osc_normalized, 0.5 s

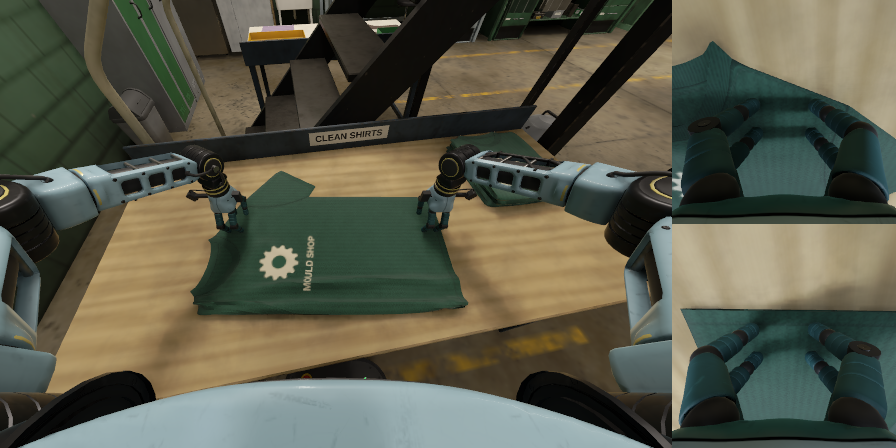R 539 -284 16, 0 0 -100, -100 -1 0, 50, tips 18 -33 131, 19 33 131, -19 33 131, -19 -33 131. L 536 305 16, 0 0 -100, 100 1 0, 50, tips 19 33 131, 19 -33 131, -19 -33 131, -19 33 131. Base. Head 0 54. Camera 124 0 572, 58 0 -81, 0 -100 0

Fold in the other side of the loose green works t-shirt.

[-0.001, 0.001, 0.002, 0.002, 0.003, 0.002, 0.29, -0.001, 0.033, 0.000, 0.000, -0.036, 0.003, 0.000, -0.034, -0.001, 0.000, 0.031, 0.003, -0.005, 0.000, -0.001, 0.000, 0.000, 0.000, 0.29, 0.000, -0.034, 0.000, 0.000, 0.036, -0.003, 0.000, 0.031, -0.004, 0.000, -0.028, -0.001, 0.000, 0.000, 0.000, 0.000, 0.000]
